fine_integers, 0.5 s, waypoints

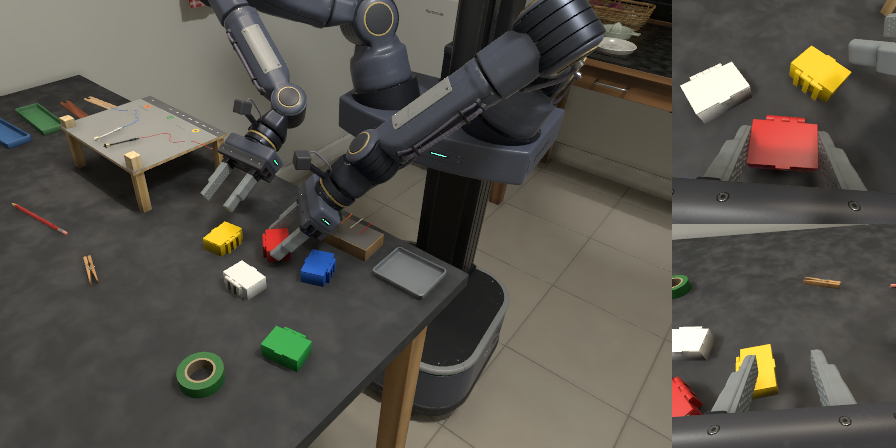R 581 -185 69, 87 -4 -50, -5 -100 0, 50. L 576 -54 31, 48 -53 -70, -74 -67 0, 59. Camera 1122 426 603, -67 -44 -59, -57 82 2
58053,-18482,6914,26995,-658,15612,4961,57622,-5395,3139,24139,-10637,10174,5939

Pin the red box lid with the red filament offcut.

58059,-18478,6912,26998,-654,15613,4961,57454,-5295,2368,23610,-11389,9937,7439
